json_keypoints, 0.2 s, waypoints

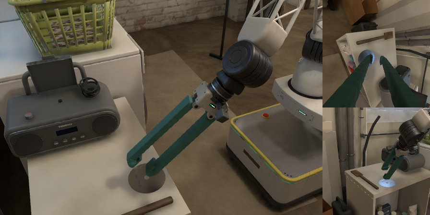R 1019 247 85, 61 -20 -76, 71 -30 64, 40. Camera 1189 806 738, -30 -73 -61, -92 39 -2
{"arm": {"points": [945.8, 271.5, 176.5, 998.3, 256.4, 65.5, 1040.7, 238.6, 104.3]}}

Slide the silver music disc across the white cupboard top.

{"arm": {"points": [951.0, 275.2, 169.5, 1005.2, 253.7, 60.4, 1046.4, 236.6, 100.8]}}
